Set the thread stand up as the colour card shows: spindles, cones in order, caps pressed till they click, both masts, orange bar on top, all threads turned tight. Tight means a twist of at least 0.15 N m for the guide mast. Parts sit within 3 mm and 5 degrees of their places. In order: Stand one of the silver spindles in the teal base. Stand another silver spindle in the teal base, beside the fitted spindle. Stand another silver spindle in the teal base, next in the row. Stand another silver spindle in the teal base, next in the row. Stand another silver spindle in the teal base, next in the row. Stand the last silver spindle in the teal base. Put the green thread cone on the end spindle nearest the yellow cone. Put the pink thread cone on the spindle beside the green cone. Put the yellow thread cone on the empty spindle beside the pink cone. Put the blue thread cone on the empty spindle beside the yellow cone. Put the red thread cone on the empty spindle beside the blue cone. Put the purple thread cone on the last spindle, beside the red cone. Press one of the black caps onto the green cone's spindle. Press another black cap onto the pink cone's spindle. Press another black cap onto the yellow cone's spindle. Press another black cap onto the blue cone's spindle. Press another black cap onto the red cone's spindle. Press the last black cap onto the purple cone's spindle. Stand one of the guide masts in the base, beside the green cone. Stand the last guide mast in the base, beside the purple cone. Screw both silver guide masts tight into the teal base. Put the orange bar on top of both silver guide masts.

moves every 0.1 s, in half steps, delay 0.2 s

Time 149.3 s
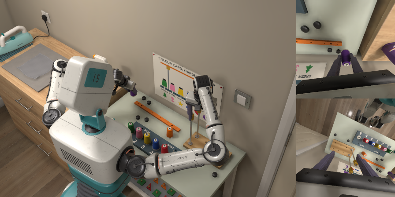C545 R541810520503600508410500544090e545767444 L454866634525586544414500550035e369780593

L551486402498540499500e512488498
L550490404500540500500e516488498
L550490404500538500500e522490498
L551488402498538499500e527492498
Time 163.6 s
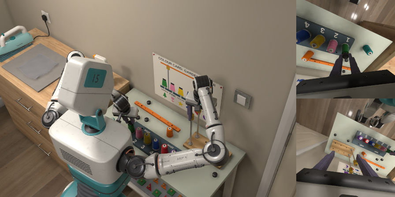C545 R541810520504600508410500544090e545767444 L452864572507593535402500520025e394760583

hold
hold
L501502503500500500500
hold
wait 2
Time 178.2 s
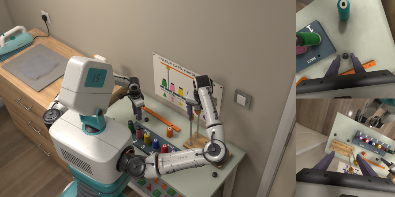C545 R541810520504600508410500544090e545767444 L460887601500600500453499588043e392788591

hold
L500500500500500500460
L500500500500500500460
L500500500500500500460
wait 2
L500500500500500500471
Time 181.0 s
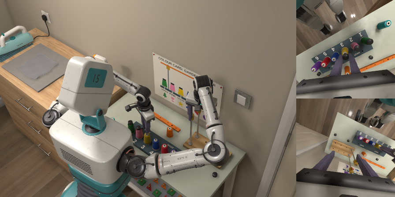C545 R541811520503600508410500544090e545767444 L475858550500600501453499588025e410767579

hold
L500500500
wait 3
L500502500
L500504500
L498506499
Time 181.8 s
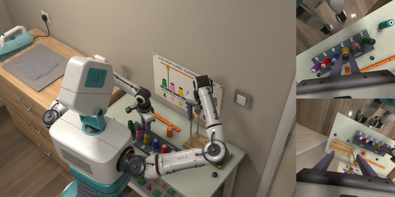C545 R541811520503600508410500544090e545767444 L475860550500600500453500588025e410768579

L497506501
L499506502
L500506500
L500506500
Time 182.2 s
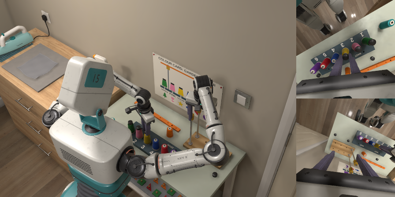C545 R541811520503600508410500544090e545767444 L474861550500600500453500588025e410768579

L500506500
L500506500
L500506500
L500506500
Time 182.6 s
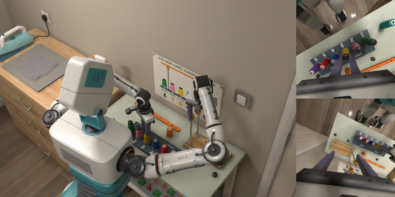C545 R541811520503600508410500544090e545767444 L474863550500600500453500588025e410769580

L500506500
L500504500
L500502500
hold
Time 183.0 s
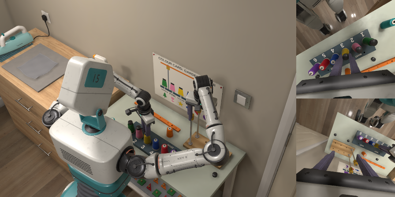C545 R541811520503600508410500544090e545767444 L474864550500600501453500588025e411770580

hold
L500506500
L500514500
L500518500
L500524500
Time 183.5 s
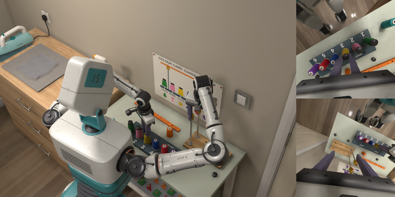C545 R541810520504600508410500544090e545767444 L474864550500600501453500588025e411770580

hold
hold
hold
L502502501
hold
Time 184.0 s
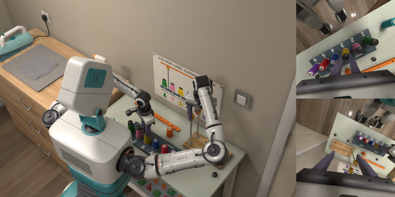C545 R541810520504600508410500544090e545767444 L475865550501600501453500588025e411771580

L502502501500500500500
hold
L500500500500500500500
hold
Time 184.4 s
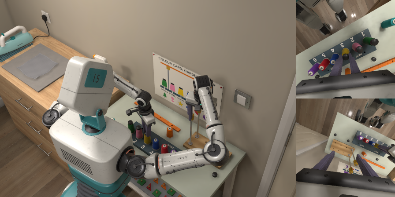C545 R541811520503600508410500544090e545768444 L475865550500600501453500588025e411771580

hold
hold
hold
L500500500500500500511
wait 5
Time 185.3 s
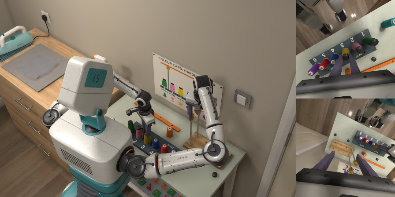C545 R541810520503600508410500544090e545767444 L475865550500600500453500588025e411771580

L500496500
L498488499
L496474505
L497460514500498500500
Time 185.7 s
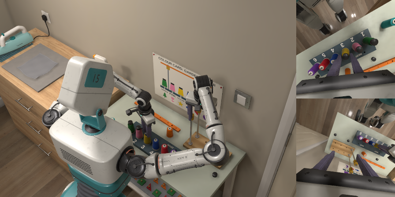C545 R541811520503600508410500544090e545767444 L475864550500600500453500588036e411771580

L498464538501496498508
L500482569502492496500
L496500594502490496500
L497512602503490497500e466512519
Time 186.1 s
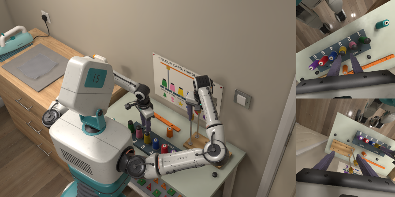C545 R541811520503600508410500544090e545767444 L474857556501600501451500587036e407768581

L498516605504488495500e472512515
L496518604504488495500e474518515
L497526598504490495500e481526516
L498540590504490495500e490532513
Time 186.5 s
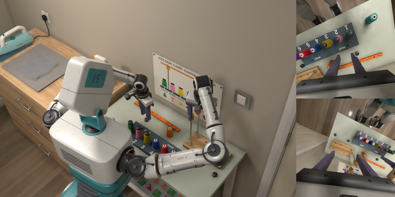C545 R541811520503600508410500544090e545768444 L474859579504600503443500582044e400771585

L498546568503492497500e494530509
L498542536
L501528513
L501512503
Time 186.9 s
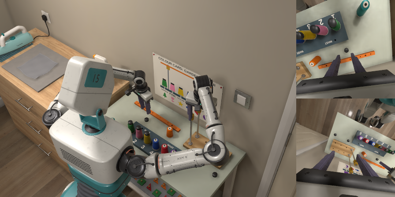C545 R541811520503600508410500544090e545767444 L473868596506600505438500579044e397777588

hold
hold
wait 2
L500520500
L500542500
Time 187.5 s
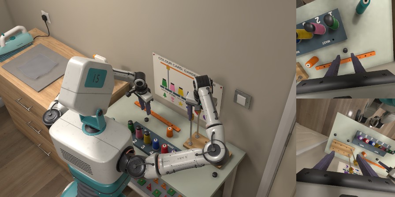C545 R541811520503600508410500544090e545767444 L473870597506600505438500579044e398780588

L499564497
L499574497501500498500e511534500
L499562497
L500538500
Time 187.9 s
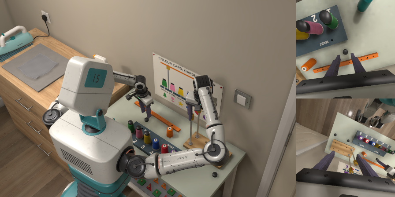C545 R541811520503600508410500544090e545767444 L473879597506600505438500579044e399784589

L500518500
hold
hold
L500498500500500500460
